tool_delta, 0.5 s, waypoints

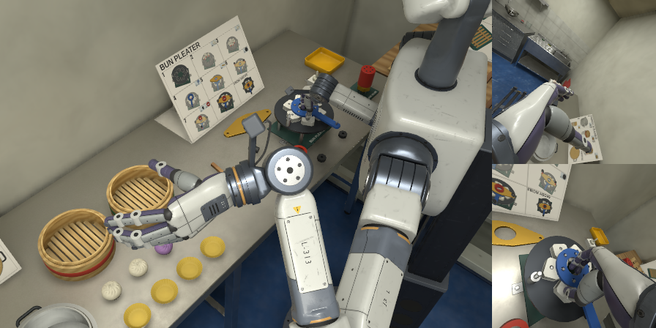R 261 1114 1271, 2 100 3, -7 -3 100, 37, tips 16 21 124, 24 73 125, 6 72 125, -10 41 61, -22 40 55. L -137 553 440, -90 22 37, 37 -4 93, 96, tips 15 12 123, 21 -106 124, 4 -106 125, -13 -107 122, -28 -104 102. Base. Camera 1220, 3 74 67, 100 -4 0

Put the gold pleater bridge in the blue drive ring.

R558518456500501481551t499473500i499525501m500528500r500500504l500500503 L500500500 B500500500
